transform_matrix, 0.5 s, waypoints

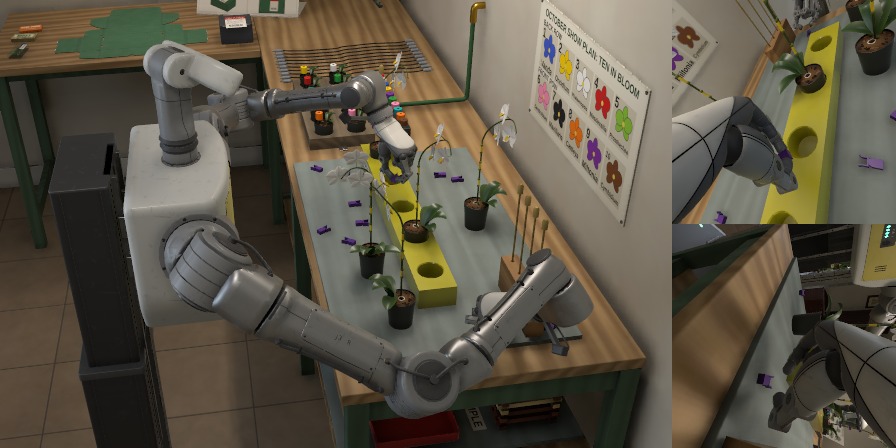R 637 -48 42, 14 69 -71, -98 21 0, 15, tips 16 29 122, 18 72 123, 7 47 81, -11 43 72. L 538 434 114, -1 6 -100, -63 78 5, 0, tips 18 -42 122, 19 -65 123, 7 -49 67, -11 -47 60. Base. Camera 125 -1339 1163, 12 83 -54, 99 -16 -2
right matrix: -0.151 -0.978 0.144 0.637 -0.693 0.209 0.690 -0.048 -0.705 0.004 -0.709 0.042; gripper: 0.015; thumb: 0.016 0.029 0.122; index: 0.018 0.072 0.123; middle: 0.007 0.047 0.081; ring: -0.011 0.043 0.072
left matrix: -0.780 -0.626 -0.014 0.538 -0.625 0.778 0.059 0.434 -0.026 0.055 -0.998 0.114; gripper: 0.000; thumb: 0.018 -0.042 0.122; index: 0.019 -0.065 0.123; middle: 0.007 -0.049 0.067; ring: -0.011 -0.047 0.060
base: 0.000 0.000 0.000

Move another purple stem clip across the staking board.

right matrix: -0.150 -0.978 0.145 0.637 -0.693 0.209 0.690 -0.047 -0.705 0.003 -0.710 0.042; index: 0.017 0.073 0.124
left matrix: -0.996 -0.087 -0.006 0.413 -0.087 0.996 0.008 0.446 0.006 0.008 -1.000 0.054; thumb: 0.022 -0.069 0.107; index: 0.024 -0.041 0.108; middle: 0.007 -0.048 0.068; ring: -0.011 -0.046 0.060
